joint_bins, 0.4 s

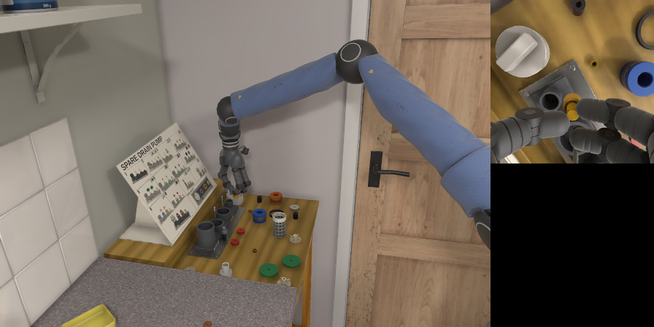R joints -26 125 -15 73 -54 43 -33, 586 -963 96, 0 1 -100, -55 84 1, 2, tips 0 -14 159, 15 13 161, -15 9 159. Torso joints 590. Base. Camera 701 365 795, -11 -91 -40, -99 14 -4

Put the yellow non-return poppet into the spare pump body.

108 129 137 112 134 136 128 0 128 128 128 128 128 128 128 128 128 128 128 128 128
